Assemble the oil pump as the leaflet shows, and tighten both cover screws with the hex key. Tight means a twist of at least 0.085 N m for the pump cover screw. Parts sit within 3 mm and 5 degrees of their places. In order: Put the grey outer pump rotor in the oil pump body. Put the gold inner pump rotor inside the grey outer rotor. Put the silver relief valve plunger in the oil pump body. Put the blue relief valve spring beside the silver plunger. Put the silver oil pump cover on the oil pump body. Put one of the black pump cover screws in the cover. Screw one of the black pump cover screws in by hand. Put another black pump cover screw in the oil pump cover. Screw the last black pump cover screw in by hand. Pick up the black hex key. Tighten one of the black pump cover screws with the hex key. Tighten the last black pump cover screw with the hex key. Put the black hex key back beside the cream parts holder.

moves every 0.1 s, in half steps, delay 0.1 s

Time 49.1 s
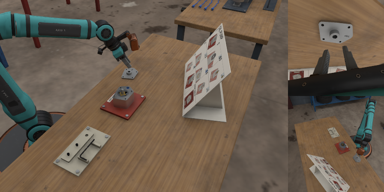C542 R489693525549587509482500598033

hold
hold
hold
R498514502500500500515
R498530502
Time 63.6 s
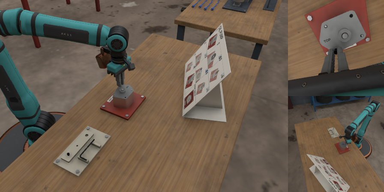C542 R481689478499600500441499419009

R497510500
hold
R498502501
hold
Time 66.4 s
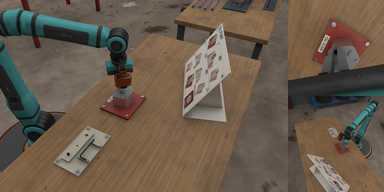C542 R481690478499600500599501515009

R498500502498644500500
R498500502500644500500
R498500501500644500500
R498500501500644500500
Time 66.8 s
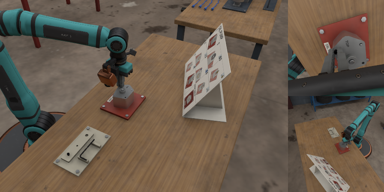C542 R481690478500600500581500441009

R499500501499638501500
R499500502499600502500
R499500502500558500500
hold
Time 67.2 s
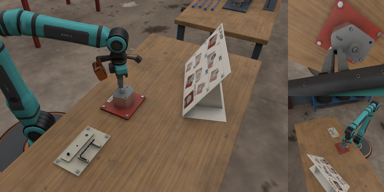C542 R481690478499600499525499403009

hold
hold
hold
R498500502502500500510
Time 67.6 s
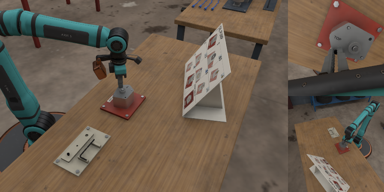C542 R481690478500600499519500402009

R498500502500500500508
hold
hold
R498498500500474500500
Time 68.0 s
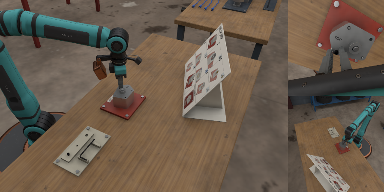C542 R481691478499600499519500402017

R498498500502430500500
R498498500502386500500
R498498499503360499500
R497496501501350498500
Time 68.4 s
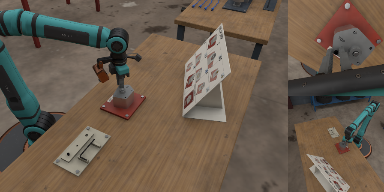C542 R481691478499600500553500415017

R499498502501346498500
R498498501502346499500
R498498501502346499500
R498498501502346499500
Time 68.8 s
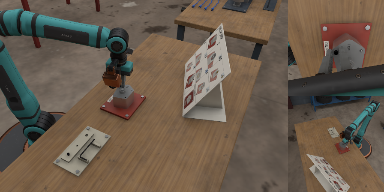C542 R481691478499600500598501482017

R498496500500346498500
R498498500500346498500
R498498499501346498500
R497498501501346498500
